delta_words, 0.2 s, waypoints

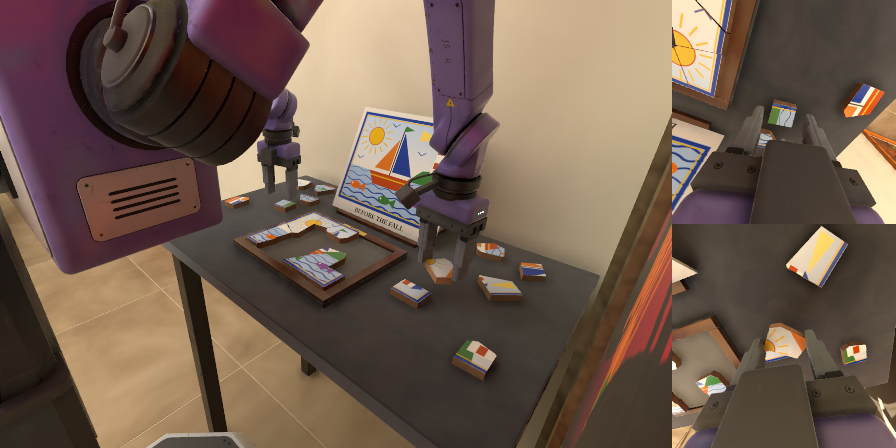R 180 316 507, 0 100 0, 61 0 -80, 58. L -132 327 849, 0 100 0, -86 0 51, 57. Base. Camera 1179, 1 44 90, 100 -2 0

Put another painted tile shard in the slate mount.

R left 2 away 1 tipaway 0 close 6 L left 1 down 5 away 6 cw 3 B500500500
